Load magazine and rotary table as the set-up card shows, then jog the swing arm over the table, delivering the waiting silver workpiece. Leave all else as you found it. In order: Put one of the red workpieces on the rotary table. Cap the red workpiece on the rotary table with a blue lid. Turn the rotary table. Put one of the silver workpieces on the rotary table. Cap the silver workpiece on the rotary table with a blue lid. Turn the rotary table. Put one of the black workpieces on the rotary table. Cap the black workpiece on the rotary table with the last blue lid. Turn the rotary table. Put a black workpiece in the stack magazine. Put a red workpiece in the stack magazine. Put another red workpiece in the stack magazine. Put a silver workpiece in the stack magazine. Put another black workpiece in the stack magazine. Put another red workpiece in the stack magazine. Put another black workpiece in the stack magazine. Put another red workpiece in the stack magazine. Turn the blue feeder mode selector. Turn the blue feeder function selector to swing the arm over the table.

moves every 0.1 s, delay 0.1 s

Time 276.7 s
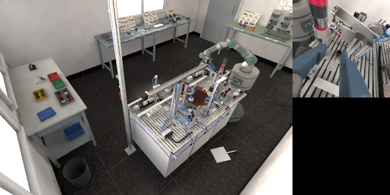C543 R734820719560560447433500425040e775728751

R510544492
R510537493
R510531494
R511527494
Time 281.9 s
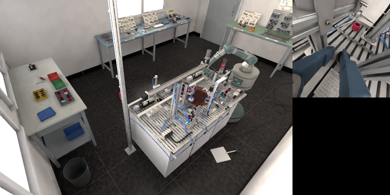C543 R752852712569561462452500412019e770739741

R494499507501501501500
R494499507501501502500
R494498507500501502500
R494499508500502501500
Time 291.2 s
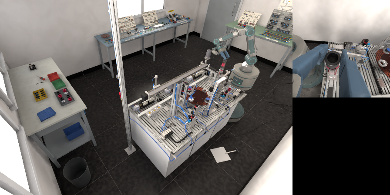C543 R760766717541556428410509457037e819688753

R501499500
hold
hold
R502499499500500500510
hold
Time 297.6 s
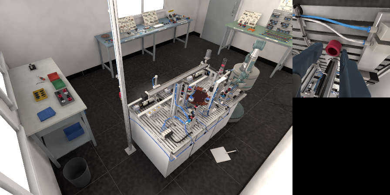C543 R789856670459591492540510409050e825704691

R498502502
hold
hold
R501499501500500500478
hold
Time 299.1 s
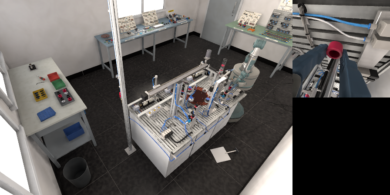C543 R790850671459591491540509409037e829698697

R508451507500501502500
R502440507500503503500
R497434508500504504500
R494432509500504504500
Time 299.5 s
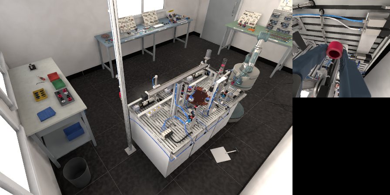C543 R791825673455589492537510407037e845684719

R494432509500504504500
R494432509500504504500
R491431510500506505500
R488432514501508506500
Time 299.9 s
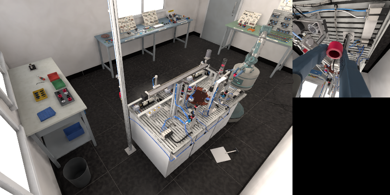C543 R788795677449586494530511405037e860679743

R485433519501511508500
R481436523502513508500
R477443528502516506500
R473451533502519504500
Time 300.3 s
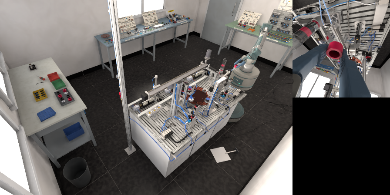C543 R780769686441581505511514402037e867679755

R471464537500519499500
R470476539497517494500
R470486537493512491500
R473491533489506490500
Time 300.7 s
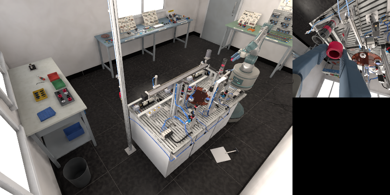C543 R767758701451586513489509401037e869679753

R480494526489501492500
R487496518492499495500
R494497509
R498498503499500500500
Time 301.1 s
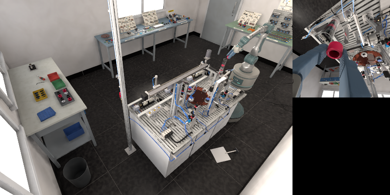C543 R761756709459591502489497401037e870679752

hold
hold
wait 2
R502499500
hold
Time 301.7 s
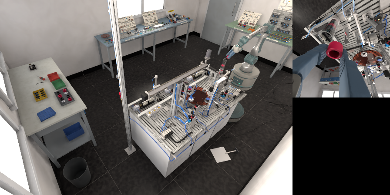C543 R761756709458591502489497401037e870679752

R502499500
hold
hold
R499504510
R497510519
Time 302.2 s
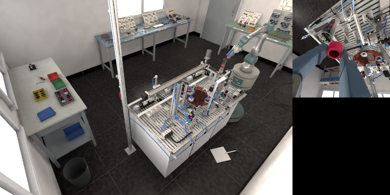C543 R760757710458591502489497401037e870679752

R497513524
R497514522
R498514516
R499514509
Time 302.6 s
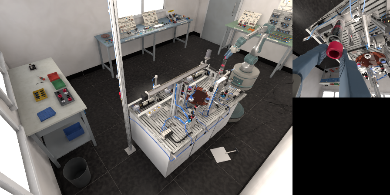C543 R759764719458591501489497401037e871679751

R500510503
R501507501
R502505501
R502504501
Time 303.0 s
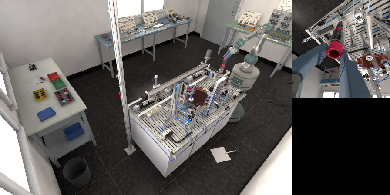C543 R758768720458591502489497401037e870679750

R501502500
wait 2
R502499500
R502497500
R502498500
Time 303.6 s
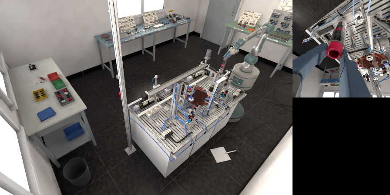C543 R759768720458591502489497401037e870679750

R502500501
R502502501
R501502500
hold
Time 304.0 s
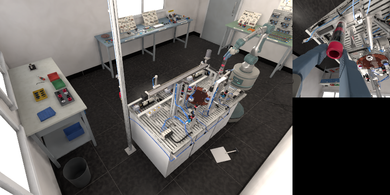C543 R759768720458591502489497401037e870679750

hold
R501501500
R501500500500500500510
hold
hold
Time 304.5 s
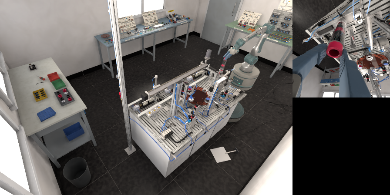C543 R759768720458591502489497401048e870679750

hold
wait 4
R501498500
R501492500500500500497
R502485500500500500475
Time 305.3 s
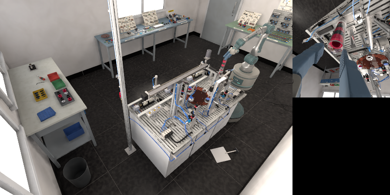C543 R759766719458591502489497401048e870679751

R505479501
R507477503
R514477509
R519479513
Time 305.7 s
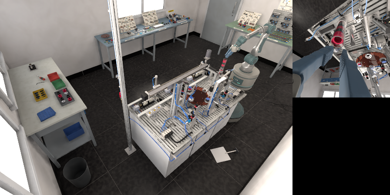C543 R762758721458591502489497401023e876680753

R519484512
R513489509
R506494505
hold
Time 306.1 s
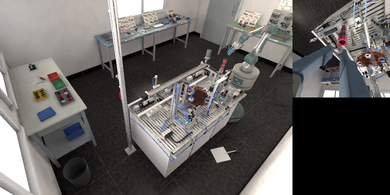C543 R767753725458591502489497401023e883681755

hold
hold
B500496500
B499490500
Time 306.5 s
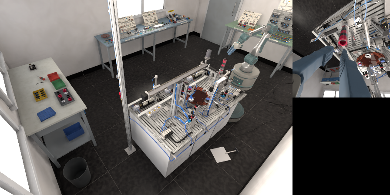C543 R767753725458591502489497401023e883681755

B498483500
B498475500
B498468500
B497462500
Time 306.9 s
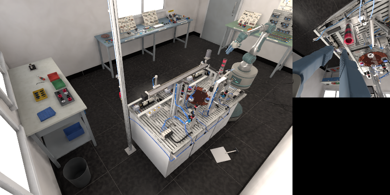C543 R761753734458591502489497401023e877681764

B496456500
B496451499
B496446499
B495441500
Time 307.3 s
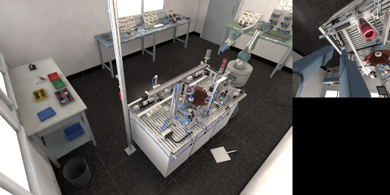C543 R748753754458591502489497401023e865681781

B494436500
B494433500
B495431499
B495430499
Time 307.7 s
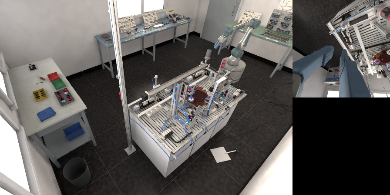C543 R734753776458591502489497401023e849681806

B494429500
B494429500
B494429500
B494430500
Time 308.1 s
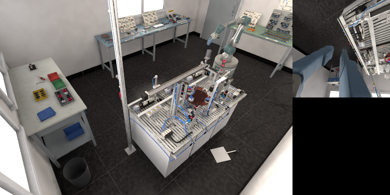C543 R716753802458591502489497401023e832681832

B494432499
B495435499
B495438500
B495442500
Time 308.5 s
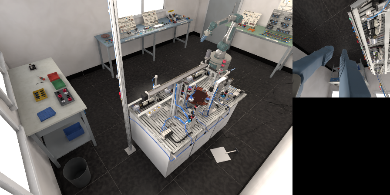C543 R700753826458591502489497401023e816681856

B495447500
B496453500
B497459500
B497465499
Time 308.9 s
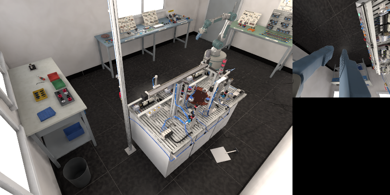C543 R689753844458591502489497401023e805681873

R502499499 B498471499
B498478500
B499485500
B499493500
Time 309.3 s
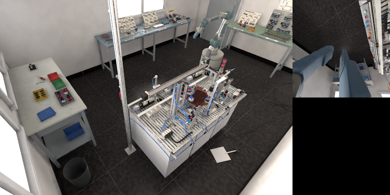C543 R683753853458591502489497401023e799681882

B500498502
B500498507
B499495513
B498492520
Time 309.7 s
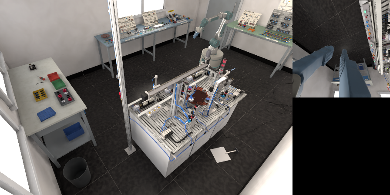C543 R683753852458591501491497400023e799681884

B498489527
B498487534
B498485540
B498482545
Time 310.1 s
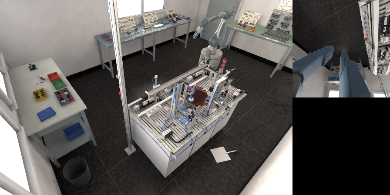C543 R684753847458591497501497400023e795681890

B497479551
B497477556
B497476561
B497474566
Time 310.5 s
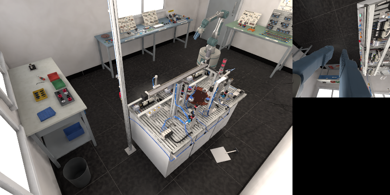C543 R685753839459591490517497402023e788681900

B496472570
B496471573
B497469576
B497468579
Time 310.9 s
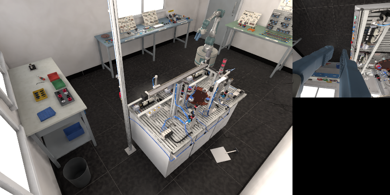C543 R690753829462591482538497408023e776681911

B496468581
B496467583
B496466584
B497466584
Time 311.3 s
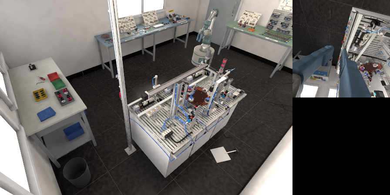C543 R697753819468591473560497420023e761681920

B497466584
B496467583
B496467582
B497468581
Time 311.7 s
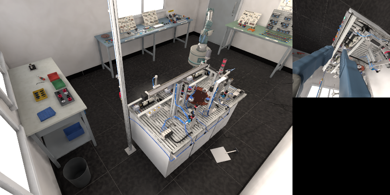C543 R707753811476591466578497438023e743681925

B497469579
B496470576
B496471572
B497472568
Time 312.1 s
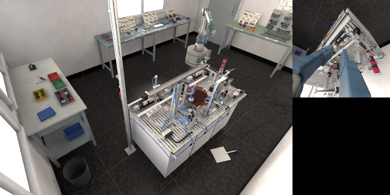C543 R717753806485591461591497458023e726681925

B497474564
B497476560
B497478555
B497480549
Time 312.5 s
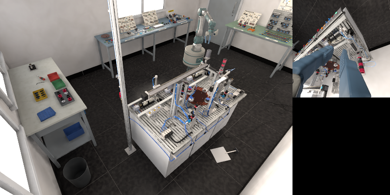C543 R726753804492591459597497475023e713681923

B498483543
B498485538
B498488532
B498490525
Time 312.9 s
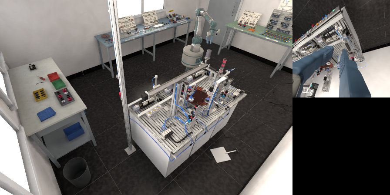C543 R732753803497591458599497487023e705681920

B499493518
B499495511
B500498505
hold
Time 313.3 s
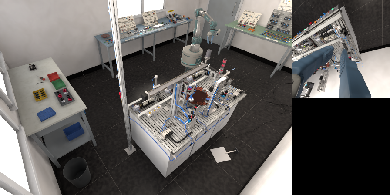C543 R734753803499591458600497491023e702681919

hold
hold
hold
R493511503505501498500
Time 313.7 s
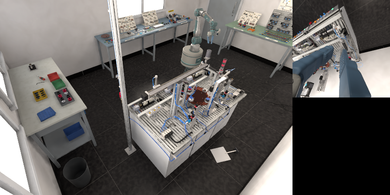C543 R734753803499591458600497491023e703681919

R485524504512503496500
R477538505518505494500
R472547507522507492500
R469553509523508489500
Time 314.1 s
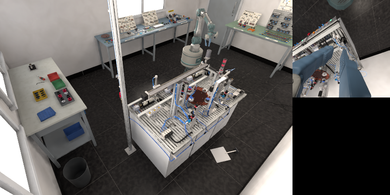C543 R725769805505598482598492482023e709679908

R467555510523509485500
R465555511521510482500
R465555510518512481500
R466554510515513480500
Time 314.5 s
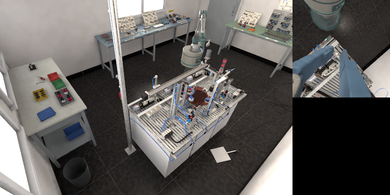C543 R709796809535593512587472459023e706680881

R467553509512514478500
R467553508508517478500
R466553507506519478500
R468552505503520479500
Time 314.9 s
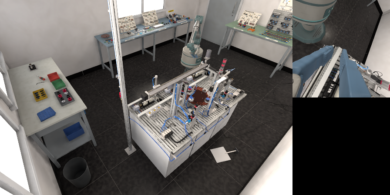C543 R695817812565576511564455438023e683692854

R468551502500522480500
R469550500498523482500
R470550498496525483500
R472549495495526486500
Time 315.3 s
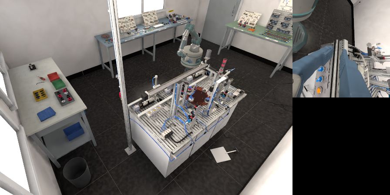C543 R682840812584552483522440424023e651717845

R473549493495527488500
R474548491495528490500
R474547489495529492500
R478543488496527495500
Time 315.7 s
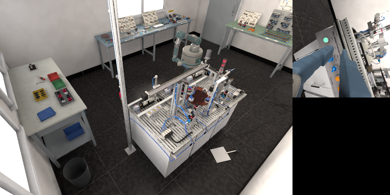C543 R670862808577535446479434428023e629745849

R482536489497523497500
R487526491498517498500
R491517494498512499500
R496508496499506500500
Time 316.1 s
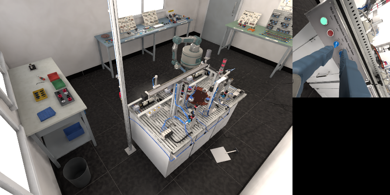C543 R663875804561529426458432439023e622761852

hold
hold
hold
hold
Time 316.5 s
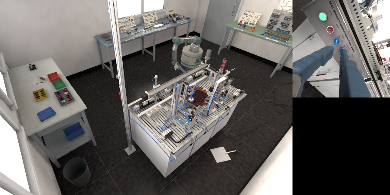C543 R663875804559529425457432440023e621762851

hold
R502498500
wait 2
R501499500
hold
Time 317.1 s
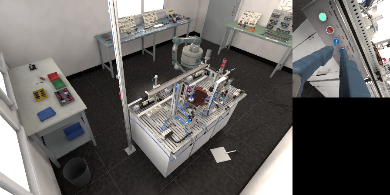C543 R664875804560529425457432440023e622761851

R502499499
R510501495
R519504490
R523506486
R523506486
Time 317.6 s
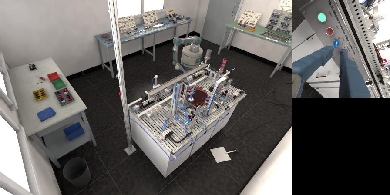C543 R669877800560529425457432440023e625763845

R520505488
R515504489
R510503491
R507502494
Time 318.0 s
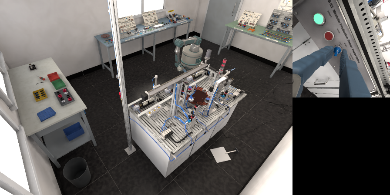C543 R677879795560529425458432440023e630766837

R505501497
R503501499
R502501499
R503501499
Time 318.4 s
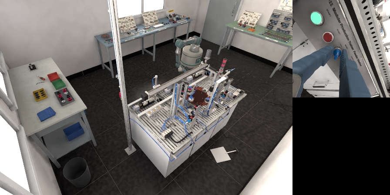C543 R678880793560529425457432440023e631767835

R504502498
R505502498500500500478
R505503498
hold
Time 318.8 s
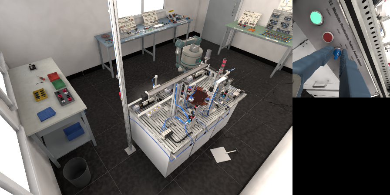C543 R678880793559528424457432441023e631767835

hold
hold
R505503498502499501500
hold
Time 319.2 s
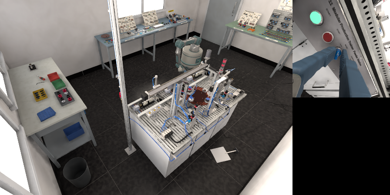C543 R678880793559527424456432442016e631768835

hold
R505503498502499500500
R505503498505500497500
R505503498508502493500
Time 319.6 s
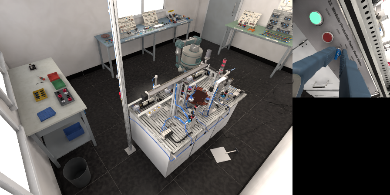C543 R678880793559527424454434441015e631768835

R505504498512504487500
R505504498516505483500
R506504498518505481500
R506504499518506480500
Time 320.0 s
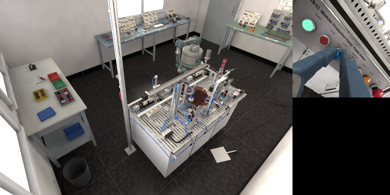C543 R678881793558528424435460435015e631768835

R507504499518507479500
R508504500518506478500
R508503500518506478500
R508503500518506478500
